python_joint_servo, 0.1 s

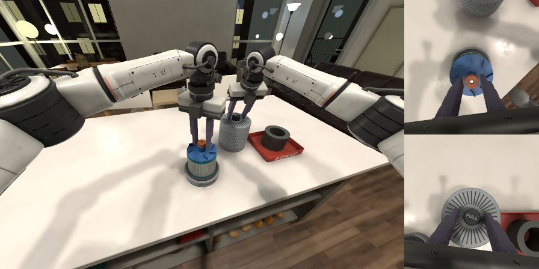R joints 93 28 -78 64 -105 86 32, 673 -209 166, 36 2 -93, 5 -100 0, 58. L joints 101 -1 -86 61 -82 98 33, 507 -38 165, 0 0 -100, -50 -87 0, 38. Torso joints 373. Base. Head -5 38. Camera 156 -8 475, 78 -7 -62, -9 -100 0
right.servo_j([1.627, 0.491, -1.358, 1.124, -1.834, 1.493, 0.566])
right.gripper.move(0.058)
left.servo_j([1.762, -0.009, -1.508, 1.072, -1.429, 1.712, 0.573])
left.gripper.move(0.038)
torso.move(0.373)
base.move(0.000, 0.000, 0.000)
head.move(-0.089, 0.664)

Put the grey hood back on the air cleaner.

left.servo_j([1.772, -0.008, -1.525, 1.074, -1.414, 1.701, 1.053])
